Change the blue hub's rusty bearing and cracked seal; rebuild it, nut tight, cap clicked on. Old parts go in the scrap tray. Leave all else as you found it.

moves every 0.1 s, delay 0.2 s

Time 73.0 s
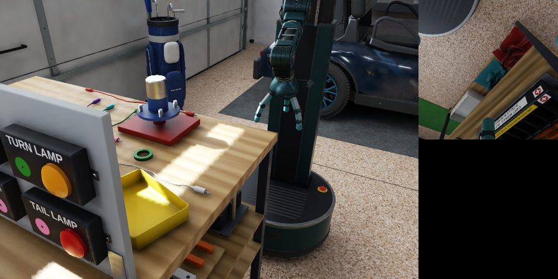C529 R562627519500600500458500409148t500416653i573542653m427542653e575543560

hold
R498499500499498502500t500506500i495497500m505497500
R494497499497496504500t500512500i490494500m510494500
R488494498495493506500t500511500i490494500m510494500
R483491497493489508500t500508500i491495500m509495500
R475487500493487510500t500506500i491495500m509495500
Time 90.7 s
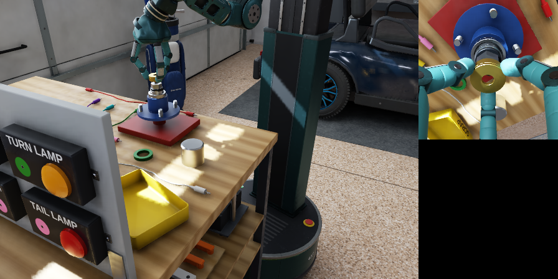C529 R463573477500600500599500490033t500475652i521512651m478512652e525540518

R531504463500488500500
R533509460500487500500
R533513460500487500500
R532515460499487500500
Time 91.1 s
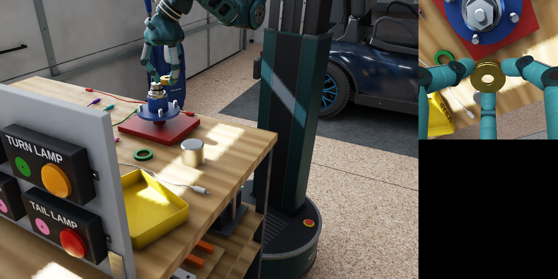C529 R473573464500600500600500505033t500475652i521512651m478512652e528539515

R532518461499487500500
R532521462500488500500
R531523463500488500500
R530526464499488499500
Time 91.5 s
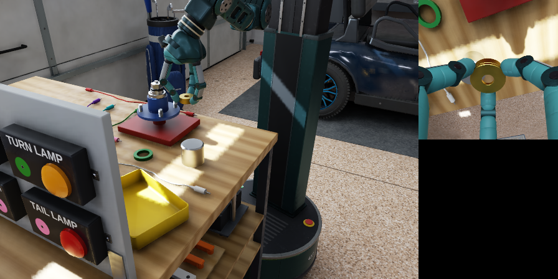C529 R487580447499600500597501523033t500475652i521512651m478512652e532539510

R528530466499489499500
R525534469499490500500
R520539475499492500500
R515542481499494500500i478489488m523487487
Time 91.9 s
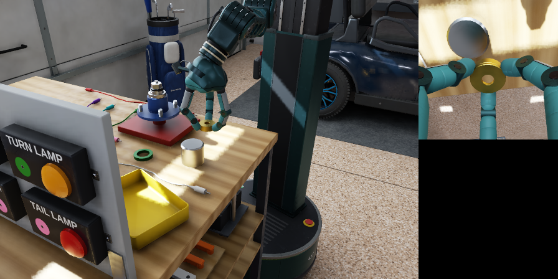C529 R499592432500600500592500539033t500475652i521512651m478512652e535536503

R509537490i478489488m523488487
R503529496499499500500i478489488m523488487
R500520500i477489488m523488487
R499513501t500514494i483491492m518490492
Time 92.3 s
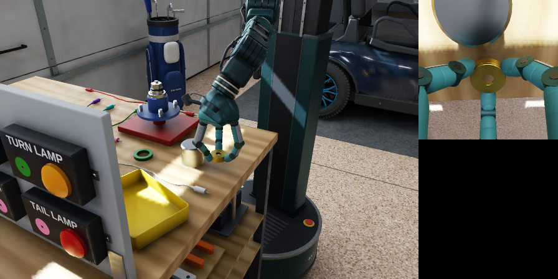C529 R505608425500600500589500546033t500475652i521512651m478512651e536533496

Rt500505498i494497498m506497498
Rt500499500i501500500m499500500
Rt500499500
Rt500498500i501501500m499501500
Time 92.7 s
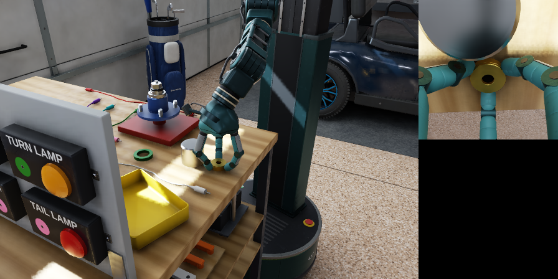C529 R505613425500600499589500546034t500474652i522512652m478513652e536531493

Rt500498500i501501500m499501500
Rt500494500i505503500m495503500
Ri505503500m495503500
R500500500t500496500
Ri503501500
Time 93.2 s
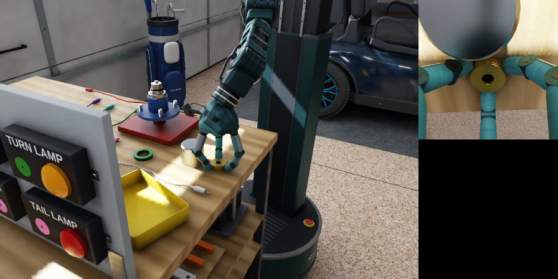C529 R505613425500600499589501546039t500472652i524514652m476514652e536531494

R500494499
R500483499
R498470502500501500500
R496459506500503500500
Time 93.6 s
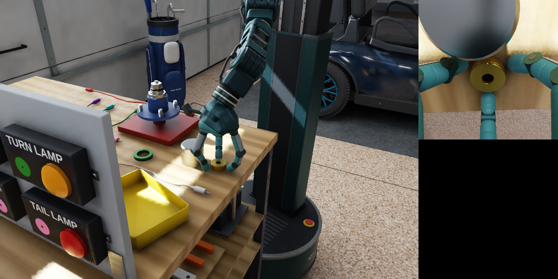C529 R505612425500600500589501546050t500467652i529517652m471517652e536532494

R491455512500507500500t500505500i496498500m504498500
R486455517501511500500
R481460523501514499500
R477465526500516500500t500503499i497498499m503498499
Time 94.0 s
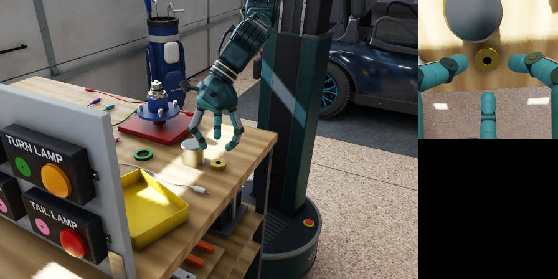C529 R503596428499600499591501542048t500468652i528516652m472516652e537535499

R475471530501518500500t500509497i489494496m511494496
R475476530501519500500t500502500i498499500m502499500
R475480530501519500500t500506498i492495497m508495497
R475483529501518500500t500495502i505503503m495503503
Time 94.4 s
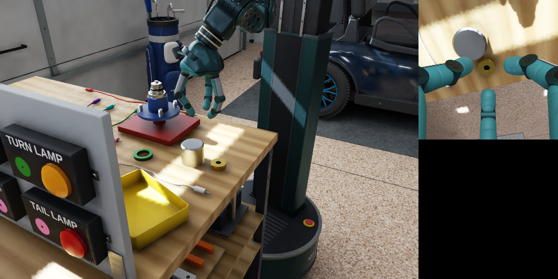C529 R494581438499600499598501520035t500475651i522513651m478513651e534536503

R475486529501518500500i505503502m495503502
R476488530500518500500
R476490530500518500500
R475492529501519500500
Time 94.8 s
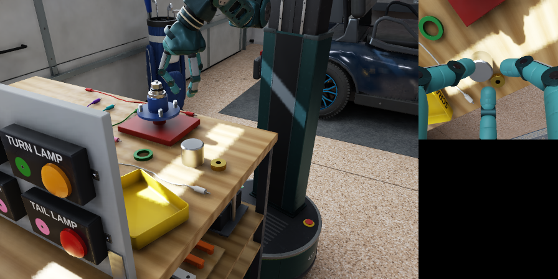C529 R484574451500600500600500493035t500474652i522513652m478513652e530537506

R475494529501519500500
R475496530501518500500
R476498529500517500500
R477501527500517501500
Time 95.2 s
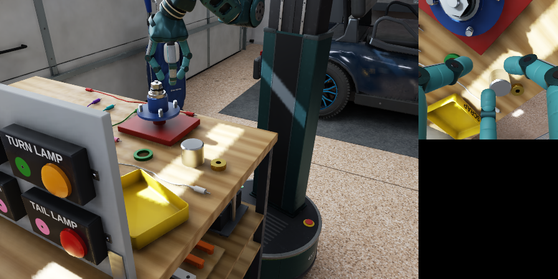C529 R473570464500600500594500466040t500472653i524514652m476514652e525537508

R481504524501515501500
R486507517501511500500
R492507509500506500500
R497504503
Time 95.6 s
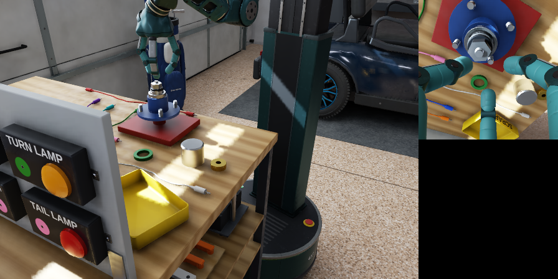C529 R464570476499600500583500444040t500472653i524514652m476514652e521536511

hold
hold
R500504500500496500500
R500509500500493500500
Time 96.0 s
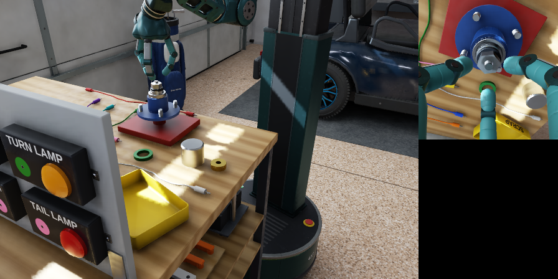C529 R462572478500600500580500440040t500472653i524514652m476514652e520536512

R501511501500492500500
R501511501500493500500
R500512500500496500500
R500513500t500503500i498499500m502499500
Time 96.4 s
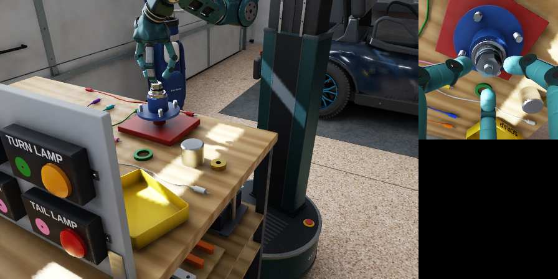C529 R462575478500600500584500446040t500472653i524514652m476514652e522537513

R500509500t500509500i493496500m507496500
Rt500504500i497498500m503499500
Rt500511496i486492494m514492494
Rt500503500i498499500m502499500
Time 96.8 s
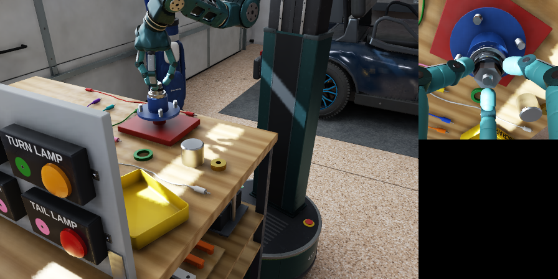C529 R462580478500600500586500449037t500474653i524514652m477513652e523538515

Rt500499500m498501501
Rt500514493i484491491m518490490
R500501500500499500500t500529482i466480474m535480473
R500500500500498500500t500537474i459476460m543475459
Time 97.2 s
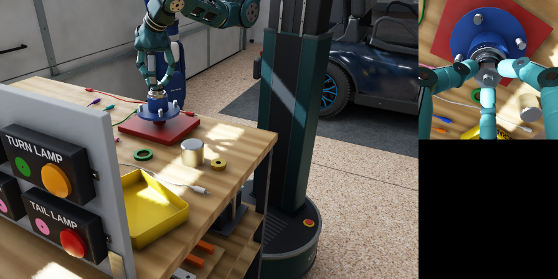C529 R462580478500600500586500449026t500479652i518510652m481511652e523538515

R500499500500498500500t500535475i460477461m541476460
R500499500500497500500i460477462
R500499500500496500500
R500499500500494500500
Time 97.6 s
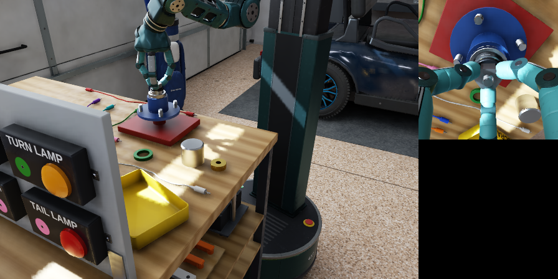C529 R462580478500600500587500451020t500482650i515509650m484509651e523538515

R500499500500490500500
R501499500500485500500
R501499500500481500500
R501499500500478500500
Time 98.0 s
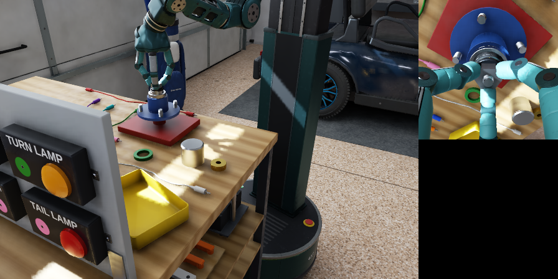C529 R462580478500600500592500461020t500482650i515509650m484509651e524539516

R501499500500477500500
R501499500500479500500
R501499500500482500500
R501499500499487500500
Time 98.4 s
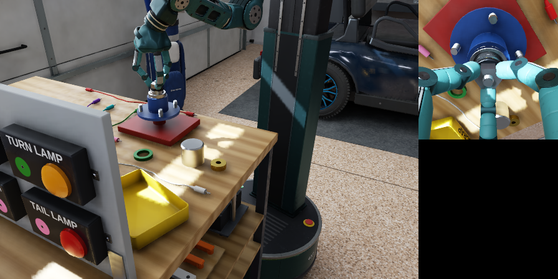C529 R462580478500600500600500491020t500482650i515509650m484509650e526540519

R501499500499491500500t500527483i468482474m534481473
Rt500510495i487493493m513492493
Rt500499500i500500501m500500501
Rt500499500i501500500m499500500
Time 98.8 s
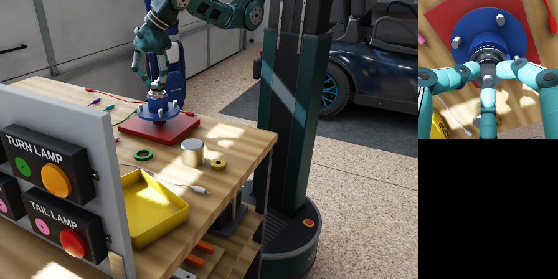C529 R462580478500600500600500508020t500482651i516509650m484509651e527541521

Rt500499500i501501500m499501500
R500500500t500499499i501501499m499501499
Rt500495500i505503500m495503500
Rt500488501i511506501m491505501
Rt500490501m492505501
